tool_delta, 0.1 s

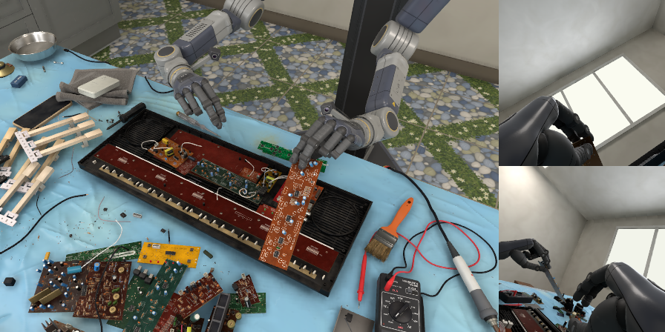R -69 535 646, 49 54 -68, 9 -81 -58, 22, tips 15 29 124, 24 66 126, 6 66 125, -10 40 66, -21 39 59. L 90 499 489, -70 32 -64, 24 95 21, 0, tips 16 -40 123, 23 -53 126, 5 -52 124, -10 -43 56, -22 -42 51. Camera 693, 0 72 69, 100 0 0

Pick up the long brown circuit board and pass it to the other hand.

R509511509487500511502t500498500i500500500m500500501r500500500l501500500 L523495482501517505500t505478491i497516493m501510494r500500500l501501501
